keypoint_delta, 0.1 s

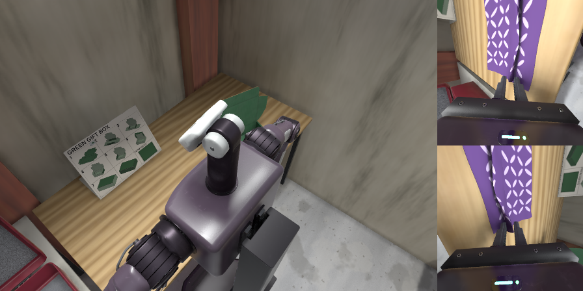R 34 1262 749, -55 71 45, -54 -71 45, 16. L -320 1263 278, -54 71 45, 55 70 -45, 16. Base. Camera 2073, 1 77 64, 100 -1 0

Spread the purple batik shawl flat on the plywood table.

R511493492501502497501502498 L512494492501502497501502498 B500500500
